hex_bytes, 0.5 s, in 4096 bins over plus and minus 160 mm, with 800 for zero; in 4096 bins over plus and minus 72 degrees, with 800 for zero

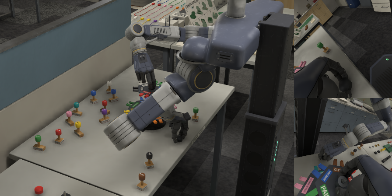R 25 822 1661, 18 98 1, 18 -2 -98, 18, tips 15 29 124, 23 61 126, 7 62 125, -10 43 56, -22 42 50. L 139 988 1509, 0 100 -1, -61 0 -79, 27, tips 15 -25 124, 24 -67 125, 6 -67 125, -10 -40 66, -21 -39 59. Base. Camera 1005, 0 47 88, 100 -1 0

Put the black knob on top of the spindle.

800800800800800800F8C8008008008008008008008008008008008008008008008007FC683800800800E237FF7D87F87F681F8008048237FE8018007DC80B7F37DC800800800
